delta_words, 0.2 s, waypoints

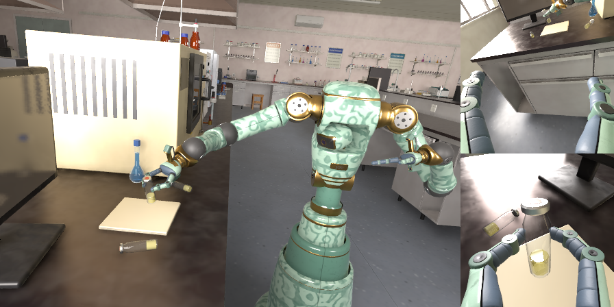R -168 293 660, -50 36 -79, -86 -10 50, 16, tips 0 -14 96, 0 14 96. L 442 216 763, -96 15 -25, -19 34 92, 83, tips 0 50 96, 0 -49 97. Camera 391, 2 28 96, 100 -8 0

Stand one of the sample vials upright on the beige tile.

R left 12 down 5 near 1 tipnear 8 cw 1 tipleft 2 close 15t500514494i500480490 L right 0
